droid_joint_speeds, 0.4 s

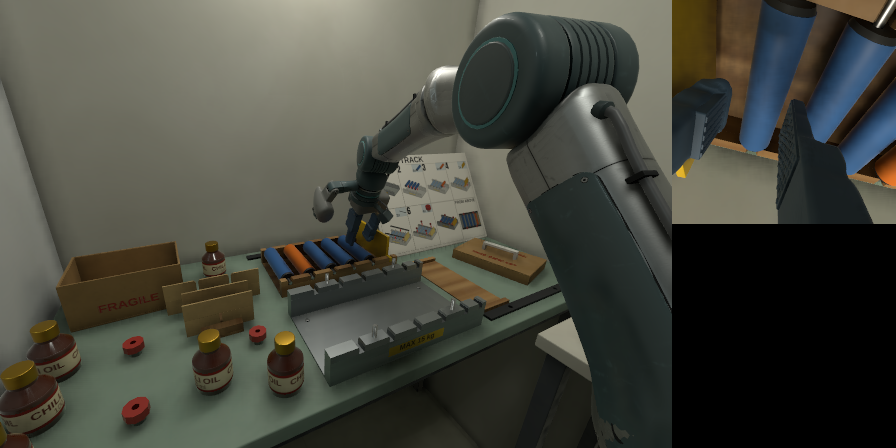R joints 15 35 77 6 46 -16, 734 -171 68, 38 -2 -92, 4 100 -1, 38. Torso joints 22. Base. Camera 117 223 377, 82 -46 -34, -48 -88 3

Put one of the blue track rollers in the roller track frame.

[0.00, 0.03, -0.01, 0.01, -0.02, -0.01, 0.58, 0.000, 0.000, 0.000, 0.000]
